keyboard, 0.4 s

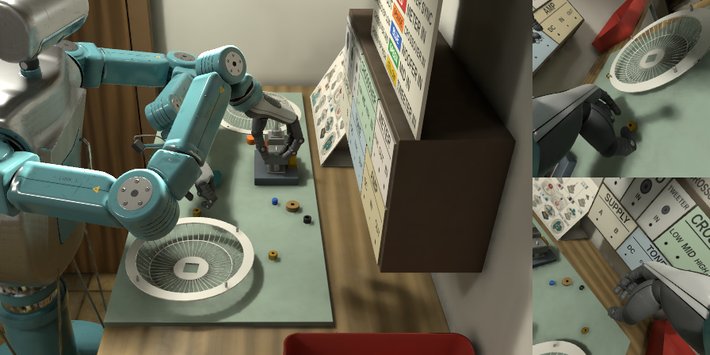R 24 624 1052, 0 100 0, 97 0 23, 24, tips 15 28 124, 24 66 125, 6 66 126. L -150 830 1164, 0 100 0, -77 0 63, 16, tips 17 -25 106, 17 -69 108, 6 -43 74. Base. Camera 1671, 0 54 84, 100 -1 0

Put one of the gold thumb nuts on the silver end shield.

L> f25
